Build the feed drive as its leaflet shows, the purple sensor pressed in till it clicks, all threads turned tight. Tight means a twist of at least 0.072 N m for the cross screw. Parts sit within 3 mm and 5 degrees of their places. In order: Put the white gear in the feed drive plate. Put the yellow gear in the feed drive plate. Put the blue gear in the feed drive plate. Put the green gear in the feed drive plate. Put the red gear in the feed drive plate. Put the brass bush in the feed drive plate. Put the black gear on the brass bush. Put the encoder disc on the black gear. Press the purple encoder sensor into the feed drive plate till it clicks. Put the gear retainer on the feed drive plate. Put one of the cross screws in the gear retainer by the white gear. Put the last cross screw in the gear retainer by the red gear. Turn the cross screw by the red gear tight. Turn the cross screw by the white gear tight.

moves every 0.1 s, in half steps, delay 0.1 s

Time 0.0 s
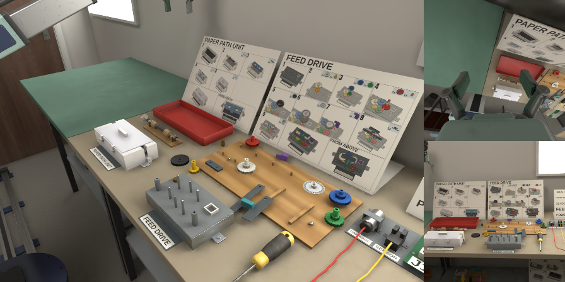C530 R460533568499600503584502446096e441485552

hold
B500497500
B500488500
B500475500
B500462500
B499451500
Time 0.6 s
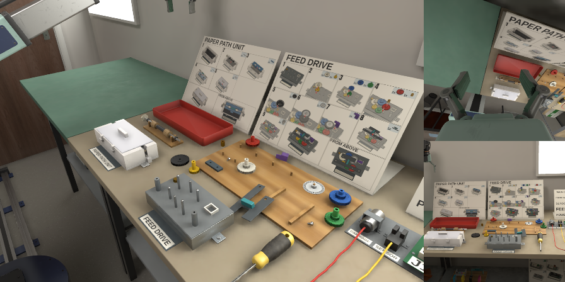C530 R464533563500600503584502446096e444485549

B499443500
B500438500
B500435500
B499435500
B499437500
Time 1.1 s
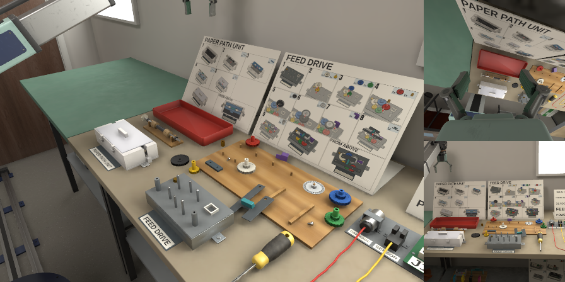C530 R484533538499600503584502446096e463485525

B499441499
B499448499
B500457500
B500468500
B500481500
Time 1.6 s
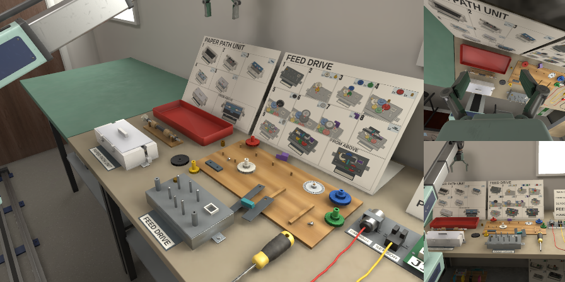C530 R502533516499600503584502446096e482485502

B500493500
hold
hold
hold
hold
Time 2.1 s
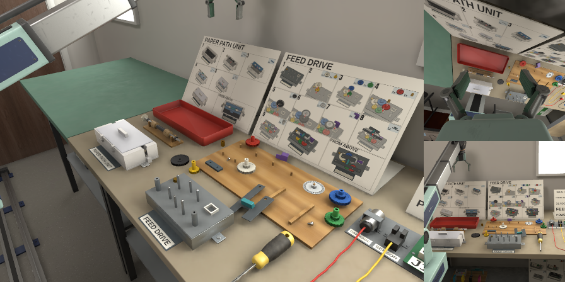C530 R504533514499600503584502446096e485485498

hold
R502518479501504498495
R505540457503508495488
R508566431504512493500
R509580415504514491481
R512590404505516489500
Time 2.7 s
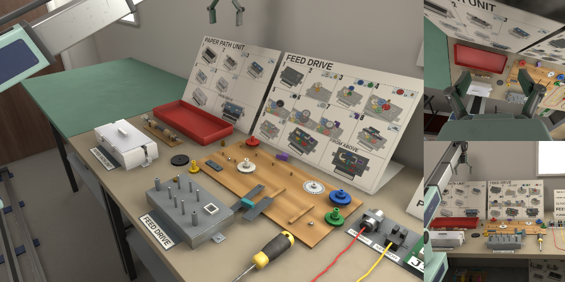C530 R504538508502600505582501443085e484490492

R512592400505518489492
R511592399507518490500
R512592400507518490492
R512592400507518490500
R512592400507518490492
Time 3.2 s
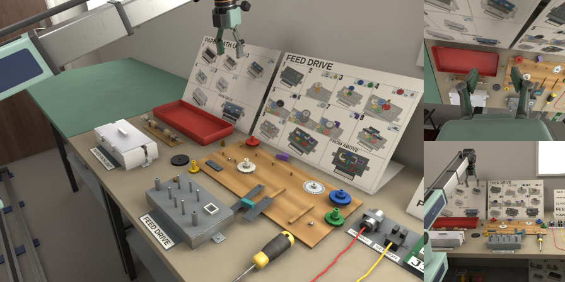C530 R507558488509599508574498433062e481508471

R512592400507518490500
R512592400507516490492
R511592401509516490500
R509592400509516490492
R509592400508518491500
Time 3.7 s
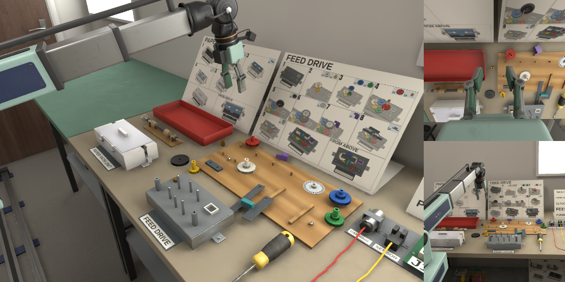C530 R509577466518598512565497424047e477526450

R511592399508518491492
R512592400508518491500
R511590401508516491495
R511576406508514491500
R510560413507512493500
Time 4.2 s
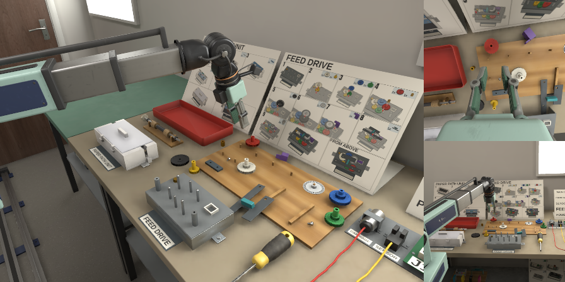C530 R512597445526595516554499416028e473545429

R508538421
R508520428
R506510434
R506504444
R504502462
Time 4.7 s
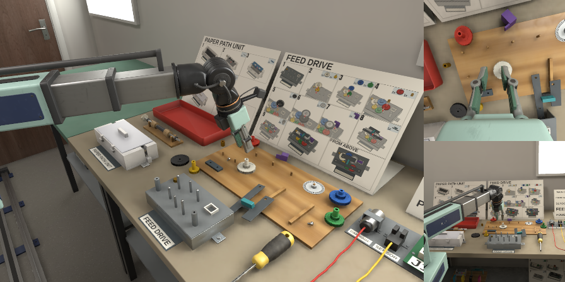C530 R513605428530594518550500413028e472553414

hold
hold
hold
R500510500
R498522499
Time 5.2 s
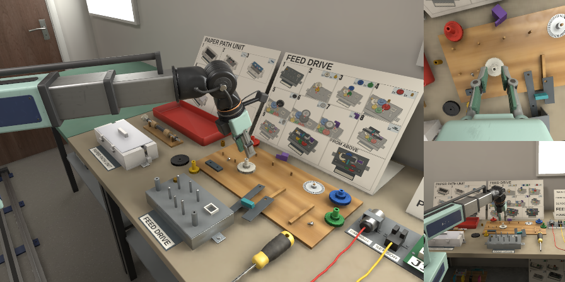C530 R514606424529594517550500413028e472553410

R497530501
R500532500
R500530500
R500528500
R500520500
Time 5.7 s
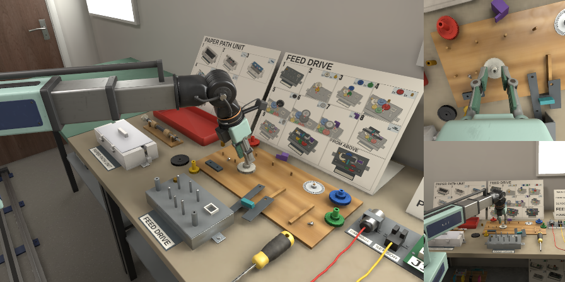C530 R514612424529594517550500413028e472558410

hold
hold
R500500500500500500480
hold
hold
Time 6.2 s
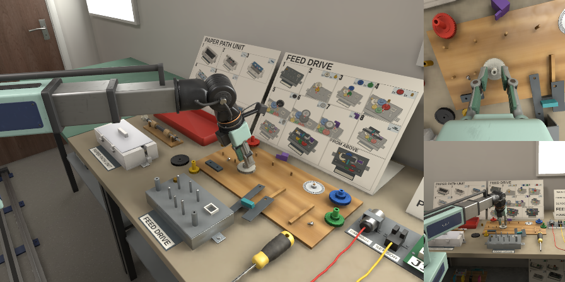C530 R514614424529594517550500413026e472560410

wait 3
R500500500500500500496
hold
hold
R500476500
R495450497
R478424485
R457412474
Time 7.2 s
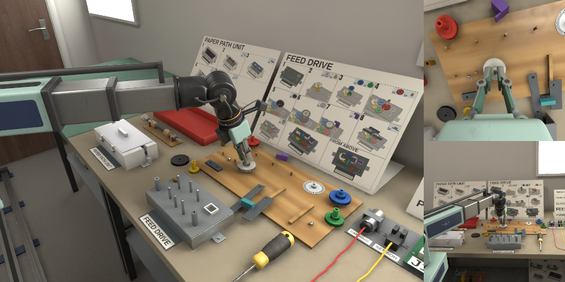C530 R514610424530594517550500413011e472557410

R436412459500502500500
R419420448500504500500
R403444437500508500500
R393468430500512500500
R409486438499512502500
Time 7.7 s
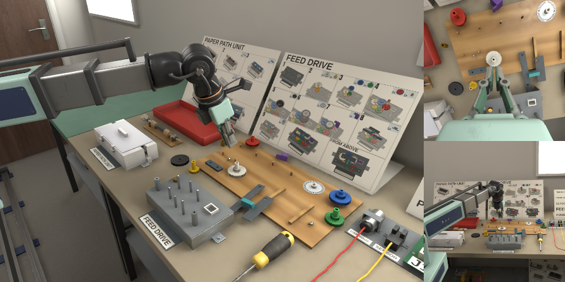C530 R500593415530594517548500412004e459543402

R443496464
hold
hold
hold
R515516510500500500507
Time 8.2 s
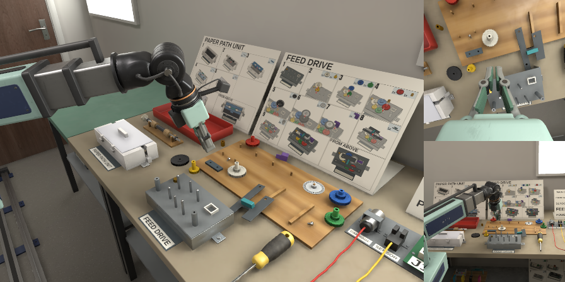C530 R488592407530594515544500410004e446541396

R530534520500500500519
R550556534500502500500
R563566543500502500519
R565560544
R560546543500502500500
